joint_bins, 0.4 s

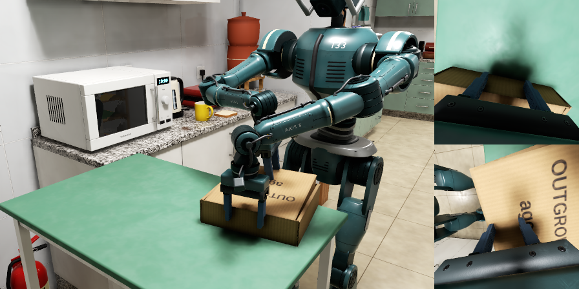R joints 70 11 -81 88 81 -93 -32, 396 33 108, -19 7 -98, 93 32 -16, 50. L joints 81 8 -104 46 94 -73 57, 592 91 52, 0 0 -100, 31 -95 0, 76. Torso joints 488. Base. Camera 1234 627 528, -68 -66 -32, -70 71 0

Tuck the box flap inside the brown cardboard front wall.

130 127 120 131 120 135 132 115 128 128 128 128 128 128 128 175 128 128 128 128
